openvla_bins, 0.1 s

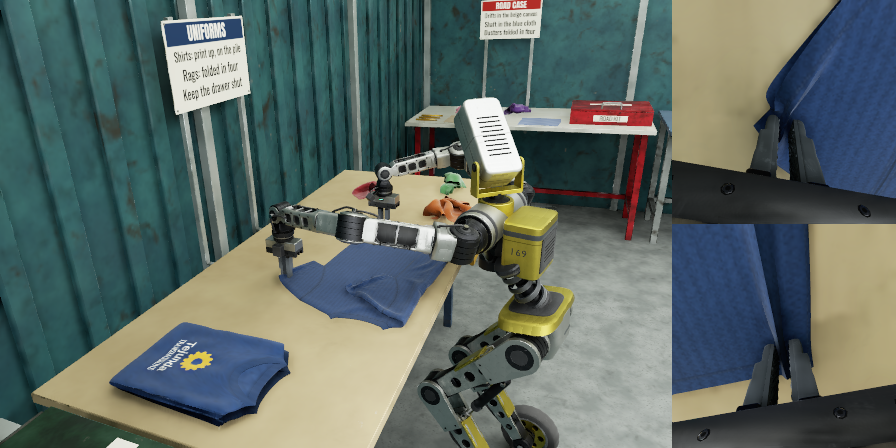R 187 -2 2091, 5 93 38, -88 -14 45, 12. L -159 158 1741, 5 93 38, 88 14 -45, 12. Base. Camera 1620, -5 -93 -37

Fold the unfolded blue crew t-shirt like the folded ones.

129 128 127 127 128 128 23 129 128 127 129 128 128 22 128 128 128
